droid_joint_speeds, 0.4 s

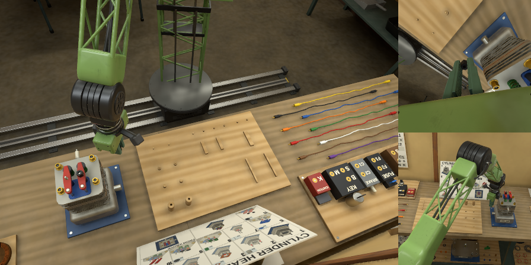R joints 13 56 82 0 43 -90, 976 -205 174, -1 0 -100, 97 -22 -1, 13. Torso joints 853. Base. Camera 1339 -40 864, -53 9 -85, 4 100 9

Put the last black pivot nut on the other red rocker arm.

[0.08, 0.03, -0.49, 0.00, 0.46, -1.34, 1.00, 0.000, 0.000, 0.000, 0.000]
